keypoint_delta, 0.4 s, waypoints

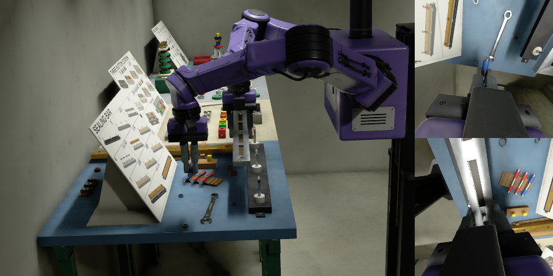R 65 512 1593, 0 100 0, -100 0 5, 44. L -74 510 1332, 0 100 0, 100 0 -5, 11. Base. Camera 655, -2 31 95, 100 6 0

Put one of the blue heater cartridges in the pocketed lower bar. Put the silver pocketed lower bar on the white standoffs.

R501511500494500501504499502 L501499500494500501503500500 B500500501
